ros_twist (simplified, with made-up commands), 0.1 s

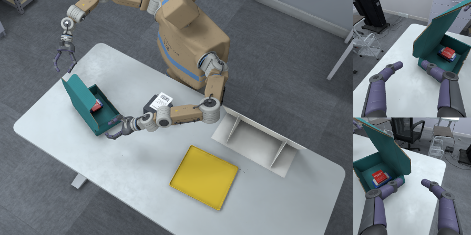R 656 -209 180, 54 66 -52, 76 -65 -2, 40, tips 0 -29 146, 0 28 147. L 628 224 176, 60 -59 -54, -66 -74 7, 40, tips 0 28 146, 0 -28 147. Base. Camera 884 1025 1602, -33 -41 -85, -82 57 5

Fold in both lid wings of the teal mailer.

right_twist: {linear: {x: 0.073, y: 0.065, z: -0.003}, angular: {x: 0.00, y: 0.00, z: 0.00}}
right_gripper: {position: 0.040}
right_thumb: {thumb_x: 0.000, thumb_y: 0.000, thumb_z: 0.000}
right_index: {index_x: 0.000, index_y: 0.000, index_z: 0.000}
left_twist: {linear: {x: 0.116, y: -0.066, z: 0.002}, angular: {x: -0.01, y: -0.04, z: -0.09}}
left_gripper: {position: 0.040}
left_thumb: {thumb_x: 0.000, thumb_y: 0.000, thumb_z: 0.000}
left_index: {index_x: 0.000, index_y: 0.000, index_z: 0.000}
cmd_vel: {linear: {x: 0.000, y: 0.000}, angular: {z: 0.00}}
